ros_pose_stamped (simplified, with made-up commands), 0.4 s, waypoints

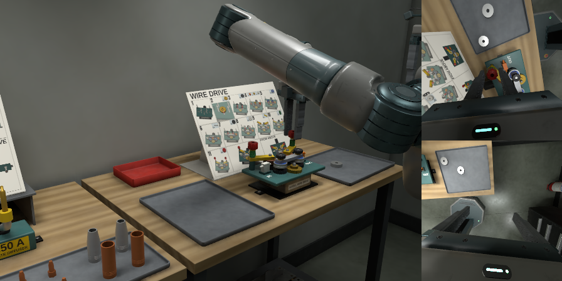R 434 -350 321, 0 0 -100, 0 -100 0, 128. L 584 54 142, -1 0 -100, -100 0 1, 41. Base. Camera -433 881 499, 85 -44 -29, -46 -89 1
right_pose: {position: {x: 0.4338, y: -0.3501, z: 0.3205}, orientation: {x: -1.000, y: 0.000, z: 0.001, w: 0.001}}
right_gripper: {position: 0.1280}
left_pose: {position: {x: 0.5838, y: 0.0537, z: 0.1415}, orientation: {x: 0.707, y: -0.707, z: -0.002, w: 0.002}}
left_gripper: {position: 0.0414}
base: {forward: 0.0000, left: 0.0000, turn_left: 0.000}

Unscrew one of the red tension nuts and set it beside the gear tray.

right_pose: {position: {x: 0.4332, y: -0.3502, z: 0.3206}, orientation: {x: -1.000, y: 0.000, z: 0.001, w: 0.000}}
left_pose: {position: {x: 0.5831, y: 0.0530, z: 0.1424}, orientation: {x: 0.554, y: -0.832, z: -0.002, w: 0.001}}
